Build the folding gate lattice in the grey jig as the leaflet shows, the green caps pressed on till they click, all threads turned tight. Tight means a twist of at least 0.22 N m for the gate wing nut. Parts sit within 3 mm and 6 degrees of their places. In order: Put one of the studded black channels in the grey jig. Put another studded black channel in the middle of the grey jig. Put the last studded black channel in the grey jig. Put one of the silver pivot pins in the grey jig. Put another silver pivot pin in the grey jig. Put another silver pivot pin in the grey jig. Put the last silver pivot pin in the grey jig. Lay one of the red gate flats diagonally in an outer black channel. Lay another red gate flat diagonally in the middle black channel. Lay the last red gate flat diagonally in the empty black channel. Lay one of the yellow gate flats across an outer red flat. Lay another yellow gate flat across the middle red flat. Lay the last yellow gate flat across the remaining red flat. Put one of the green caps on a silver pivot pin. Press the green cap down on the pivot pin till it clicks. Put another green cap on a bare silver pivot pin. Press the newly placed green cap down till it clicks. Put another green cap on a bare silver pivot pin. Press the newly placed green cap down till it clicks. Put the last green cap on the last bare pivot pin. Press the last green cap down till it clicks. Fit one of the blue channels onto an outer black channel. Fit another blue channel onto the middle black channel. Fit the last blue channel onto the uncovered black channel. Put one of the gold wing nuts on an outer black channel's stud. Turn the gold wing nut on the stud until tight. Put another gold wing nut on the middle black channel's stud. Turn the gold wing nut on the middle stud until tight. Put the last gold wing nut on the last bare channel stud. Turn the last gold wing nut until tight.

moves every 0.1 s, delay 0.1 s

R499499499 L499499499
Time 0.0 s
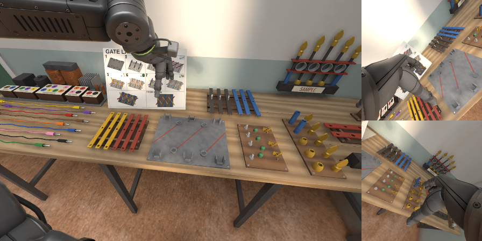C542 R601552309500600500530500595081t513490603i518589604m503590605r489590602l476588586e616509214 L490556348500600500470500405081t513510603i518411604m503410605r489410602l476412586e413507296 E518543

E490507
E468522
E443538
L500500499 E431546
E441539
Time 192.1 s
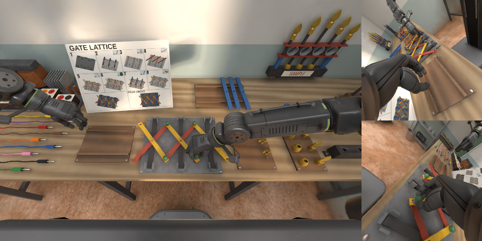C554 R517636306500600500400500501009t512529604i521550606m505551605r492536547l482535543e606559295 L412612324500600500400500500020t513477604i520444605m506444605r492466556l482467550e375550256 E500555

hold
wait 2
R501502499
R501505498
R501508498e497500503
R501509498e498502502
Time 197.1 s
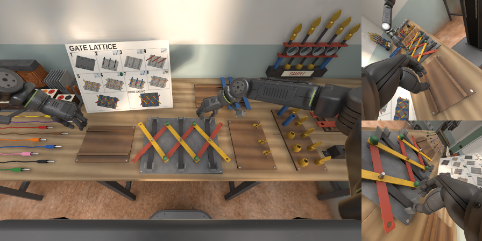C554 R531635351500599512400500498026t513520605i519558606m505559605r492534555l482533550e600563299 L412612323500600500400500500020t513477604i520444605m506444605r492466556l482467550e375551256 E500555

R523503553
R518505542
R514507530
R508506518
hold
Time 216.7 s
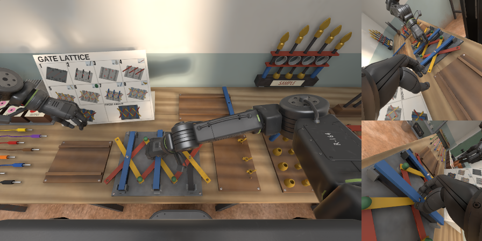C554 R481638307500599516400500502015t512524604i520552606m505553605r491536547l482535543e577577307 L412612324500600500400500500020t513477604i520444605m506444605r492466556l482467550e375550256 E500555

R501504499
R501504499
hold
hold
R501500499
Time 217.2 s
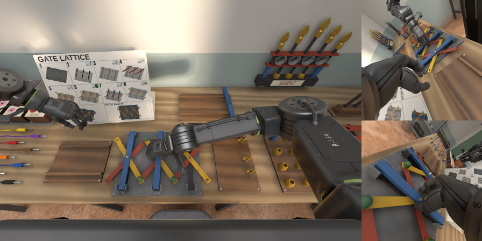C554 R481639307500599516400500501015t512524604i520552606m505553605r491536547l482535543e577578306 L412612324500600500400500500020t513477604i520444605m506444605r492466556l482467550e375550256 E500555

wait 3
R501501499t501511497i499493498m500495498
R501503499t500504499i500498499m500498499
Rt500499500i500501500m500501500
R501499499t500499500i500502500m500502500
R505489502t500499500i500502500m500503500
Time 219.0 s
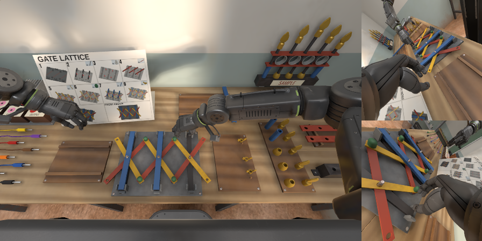C554 R508634330500599516400500500028t512519604i520560605m505560605r491535553l482533547e595560302 L412612324500600500400500500020t513477604i520444605m506444605r492466556l482467550e375550256 E500555

R558500548501498500500l500500501
R558501547r500499501l500500501
R557501547501498500500l500500501
R557501547l500500501e501510497
R557501547501498500500r500499501
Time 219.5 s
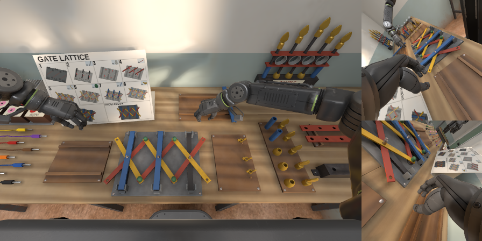C554 R530634350500599517400500498028t512519604i520560605m505560605r491534555l482533549e602564296 L412612323500600500400500500020t513477604i520444605m506444605r492466556l482467550e375550256 E500555

R557500547
R555501546l501500501
R551502543501499500500
R545504537
R535507528
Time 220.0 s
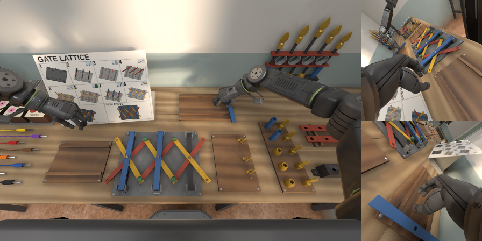C554 R552635368499599517400500496028t512519604i520560605m505560605r491533556l482533550e599568298 L412612323500600500400500500020t513477604i520444605m506444605r492466556l482467550e375550256 E500555

R524510519
R514508511
hold
hold
hold
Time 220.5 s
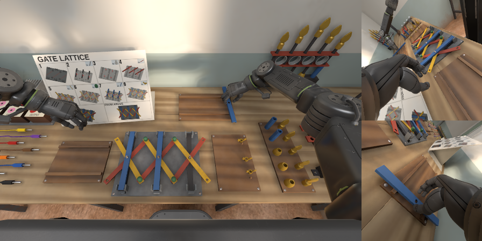C554 R562638376499599517400499496028t512519604i520560605m505560605r491533556l482533550e590572303 L412612323500600500400500500020t513477604i520444605m506444605r492466556l482467550e375550256 E500555

hold
hold
R500503499
R499507499
R500511498500501500500
R500512498
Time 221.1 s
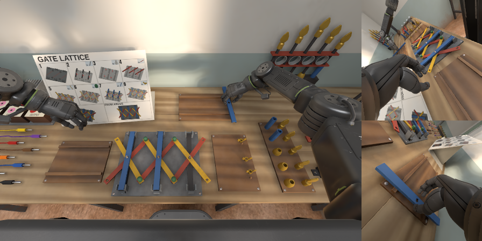C554 R562639377499598517400500496028t512519604i520560605m505560605r491533556l482533550e588572303 L412612323500600500400500500020t513477604i520444605m506444605r492466556l482467550e375550256 E500555

R500509498
hold
hold
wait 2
R501499500t501505500i500496500m500495500
R501499502
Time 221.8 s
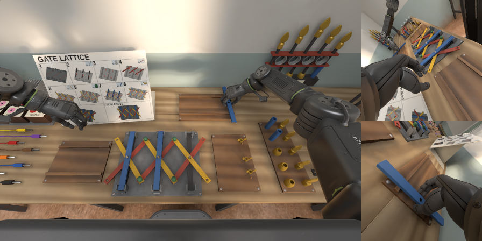C554 R562643377499598517400500496028t512519604i520560605m505560605r491533556l482533550e587574303 L412612323500600500400500500020t513477604i520444605m506444605r492466556l482467550e375550256 E500555

Ri500495500m500495500
Rt500504500i500495500m500495500
R500499499t500503500i500495500m500499500
Rt500499500i500495500m500501500
Rt500504499i500499499m500498499
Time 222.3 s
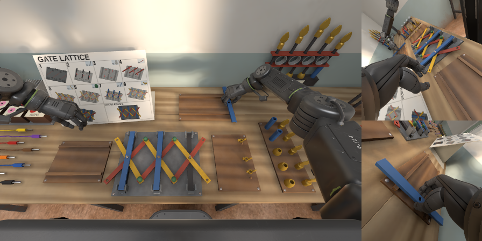C554 R562643378499599517400500496018t513524605i520554605m505554606r491533556l482533550e585574304 L412612323500600500400500500020t513477604i520444605m506444605r492466556l482467550e375550256 E500555

R500498498500499500500t501509497i499497498m500495498r500501498l500500499
R497490494t501515495i499495498m500492497r500500497l500500498
R493481488t501514496m500494498e527486490
R484478475r500500498l501500498e542480483
R474481460500501500500t501512497m499493498r500500498l501500498
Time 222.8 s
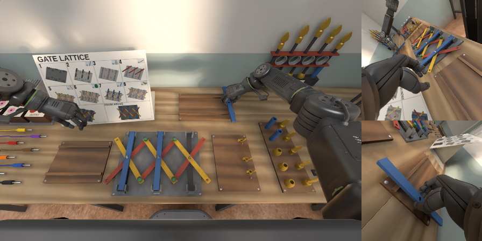C554 R561640377499598517400500496016t513525604i520554605m506554605r492533553l482533548e588573303 L412612323500600500400500500020t513477604i520444605m506444605r492466556l482467550e375550256 E500555

R466486449r500500498
R461490443500501501500r500500498l500500498
R459493441
R459494441500501501500i499494498r500500498l500500498e522486484
R459494441e516485489
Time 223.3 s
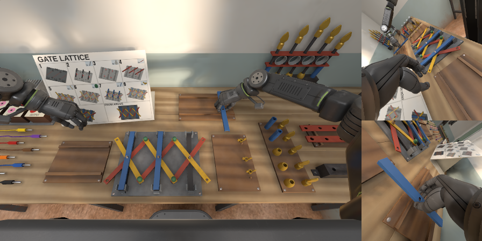C554 R550636362501598518400501497015t513525604i520554605m505553605r492533551l482533546e604566294 L412612323500600500400500500020t513477604i520444605m506444605r492466556l482467550e375550256 E500555

R459494441499501501500e511485493
R459495441499501501500t500512496m500494497r500501498l500501499e507487496
R459494442e501488501
R459494442499501501500e499490503
R460494442e495493506
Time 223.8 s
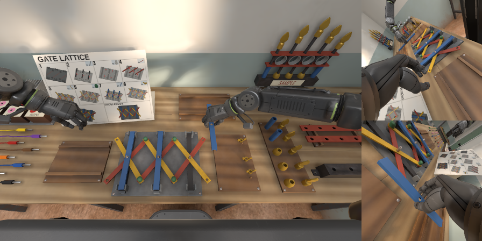C554 R533634338501598518400501499015t513525604i520553605m505553605r492534548l482534544e609560291 L412612323500600500400500500020t513477604i520444605m506444605r492466556l482467550e375550256 E500555

R460495442499501501500e494502506
R462495444r500501499l500501499e492510506
R465497449e490517506
R469498456e489519506
R477503467e490518505
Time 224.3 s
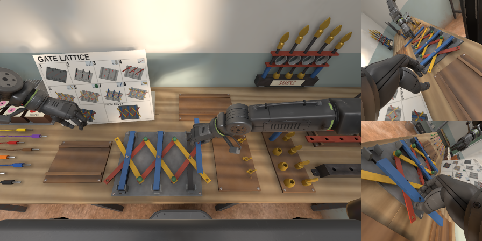C554 R518632316501598517400501500015t513525604i520553605m505553605r492535547l482535543e607561293 L412612324500600500400500500020t513477604i520444605m506444605r492466556l482467550e375550256 E500555

R484506477r499501500e491517503
R491507486e494512502
R496504492500500501500e498507500
Re500502500
hold
